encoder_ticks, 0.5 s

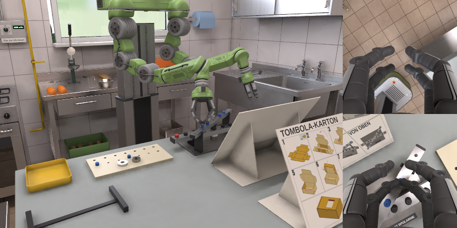R joints -16 2 57 49 121 109 -73, 631 -149 149, 39 -32 -86, -64 -77 0, 17, tips 18 -16 147, 18 16 146, -18 7 145, -18 -7 145. L joints 23 -24 77 57 137 111 -105, 499 408 139, 24 24 -94, 71 -70 1, 17, tips 18 16 146, 18 -17 147, -18 -16 147, -18 17 147. Torso joints 847. Base. Camera 1433 -992 554, -73 61 -31, 64 77 -1
1868,2068,2698,2602,3421,3284,1218,17,18,-16,147,18,16,146,-18,7,145,-18,-7,145,2309,1774,2919,2701,3605,3311,854,17,18,16,146,18,-17,147,-18,-16,147,-18,17,147,847,0,0,2048

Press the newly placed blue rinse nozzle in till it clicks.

1870,2069,2677,2602,3434,3258,1237,17,18,-16,147,18,16,146,-18,3,143,-18,-3,143,2308,1777,2918,2698,3605,3311,855,17,18,16,146,18,-17,147,-18,-17,147,-18,17,147,847,0,0,2048
